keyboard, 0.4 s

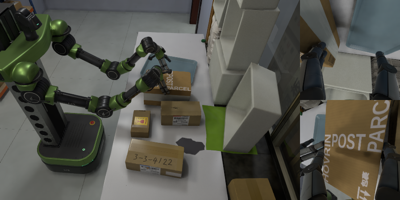R 82 920 1028, 40 81 42, 10 42 -90, 126, tips 0 -75 146, 12 82 143, -12 82 143. L 115 958 1213, 55 82 -16, 16 9 98, 125, tips 0 75 145, 12 -67 149, -12 -67 149. Camera 1845, -1 73 69, 100 1 0

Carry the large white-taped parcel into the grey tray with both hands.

R> r15 w3 x3 index 0 -6 2 middle 0 -6 2 L> r14 w2 z2 index 0 -5 -3 middle 0 -4 -3
